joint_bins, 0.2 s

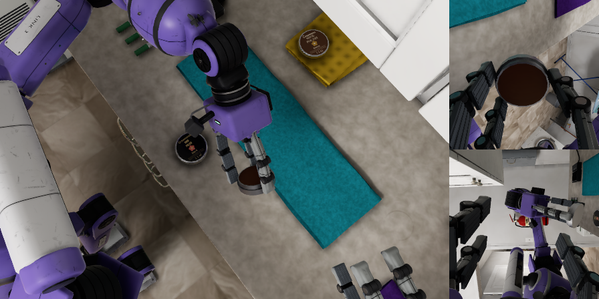R joints 149 125 -110 84 5 87 -158, 488 -412 316, 26 97 0, -25 7 -97, 92. L joints 124 49 -59 103 117 -65 83, 483 -189 187, -19 -66 -72, 7 -74 66, 66. Torso joints 318. Camera 326 -295 986, 17 21 -96, 79 -61 1

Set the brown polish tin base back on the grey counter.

128 128 128 127 128 129 128 183 147 111 105 125 113 113 146 105 128
